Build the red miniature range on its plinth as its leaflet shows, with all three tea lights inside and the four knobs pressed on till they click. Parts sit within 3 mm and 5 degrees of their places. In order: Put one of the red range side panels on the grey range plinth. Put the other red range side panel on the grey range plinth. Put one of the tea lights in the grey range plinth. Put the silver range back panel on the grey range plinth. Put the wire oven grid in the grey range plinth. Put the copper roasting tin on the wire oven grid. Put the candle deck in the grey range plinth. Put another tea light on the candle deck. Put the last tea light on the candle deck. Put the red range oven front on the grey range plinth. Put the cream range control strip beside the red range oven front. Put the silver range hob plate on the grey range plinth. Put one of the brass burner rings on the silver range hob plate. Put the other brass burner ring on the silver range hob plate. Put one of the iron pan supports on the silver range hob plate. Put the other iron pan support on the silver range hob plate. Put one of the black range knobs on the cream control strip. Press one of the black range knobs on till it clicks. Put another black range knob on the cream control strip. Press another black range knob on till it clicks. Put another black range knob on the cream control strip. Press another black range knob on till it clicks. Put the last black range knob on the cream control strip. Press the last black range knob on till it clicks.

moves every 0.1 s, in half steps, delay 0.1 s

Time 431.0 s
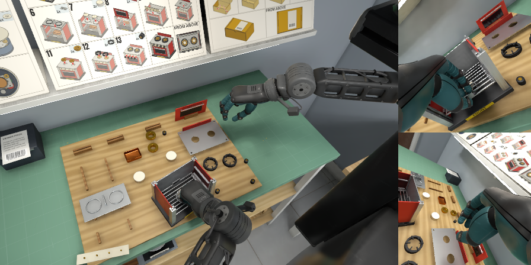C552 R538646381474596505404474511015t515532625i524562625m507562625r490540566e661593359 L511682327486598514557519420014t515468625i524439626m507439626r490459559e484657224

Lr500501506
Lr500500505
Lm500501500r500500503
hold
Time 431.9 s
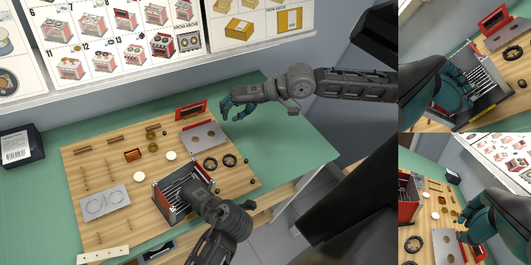C552 R538646381474596505404474511015t515532625i524562625m507562625r490540566e661593359 L511676327487598514557519420014t515468625i524439626m507439626r490460566e484657226

L484422515498514499500t500517500i500483500m500483500e482496534
L468440526497526500500t500528500i499478501m500477500
L454466536494534501500i499478500m500480500
L451484541496538499500i500487499m500487499
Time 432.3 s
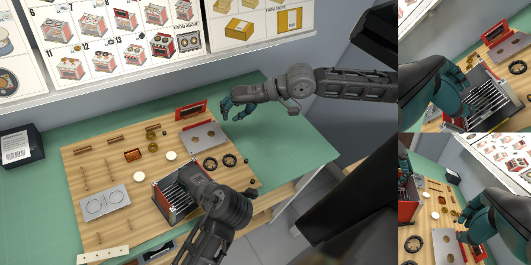C552 R538646381474596505404474511015t515532625i524562625m507562625r490540566e661594359 L507662330488598514547518413055t515489625i524419626m507419626r490460566e478655232

L452496542496540499500
L451496541496540499500
L451494541496540499500
L451496541496538499500
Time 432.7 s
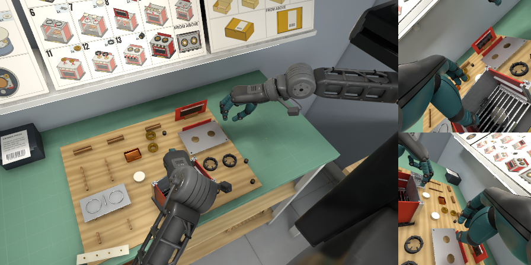C552 R538646381474596505404473511015t515532625i524562625m507562625r490540566e661594359 L497660339492599513521514403072t515497625i524410625m507410625r490460566e466650234

L453500540497538500500
L454504539497540500500
L454508539496540499500
L454512539496540499500
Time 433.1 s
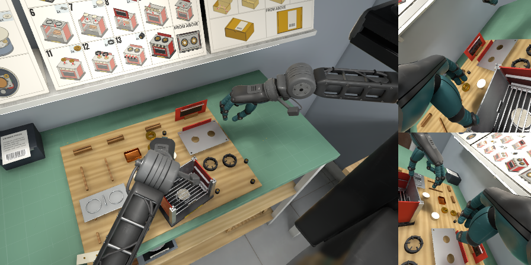C552 R538646381474596505404474511015t515532625i524562625m507562625r490540566e661594359 L488661347495599512492511401072t515497625i524410625m507410625r490460566e455643238

L457518538497538498500
L458522537496538499500
L460526535496540499500
L460528535496540499500
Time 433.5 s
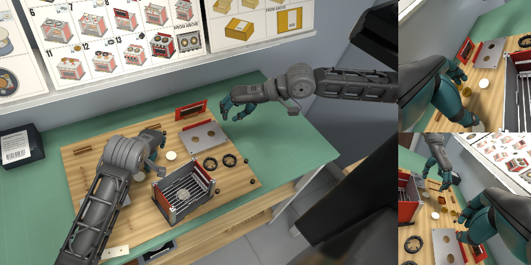C552 R538646381474596505404474511015t515532625i524562625m507562625r490540566e661594359 L479664355498600509465508407072t515497625i524410625m507410625r490460566e449636244

L461534533496540499500
L462534534497540500500
L462536534497540500500
L461536533494540501500
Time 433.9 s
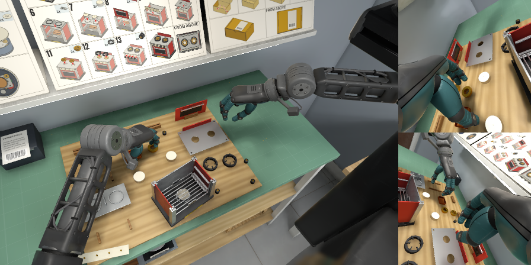C552 R538646381474596505404474511015t515532625i524562625m507562625r490540566e661594359 L471671362501600507440506420072t515497625i524410625m507410625r490460566e449633254

L461536533494540501500
L461536533496540502500
L464536533496538502500
L466536530496534502500
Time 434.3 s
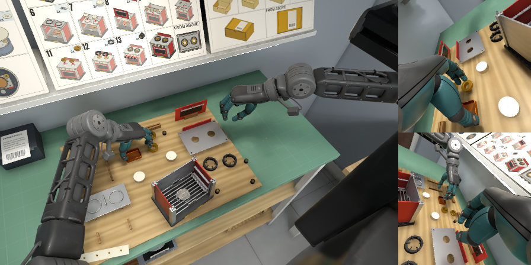C552 R538646381474596505404474511015t515532625i524562625m507562625r490540566e661594359 L463678369502600503420504440072t515497625i524410625m507410625r490460566e453627270

L476536520497526500500
L487538508497514500500
L494526501499506502500
L499510502
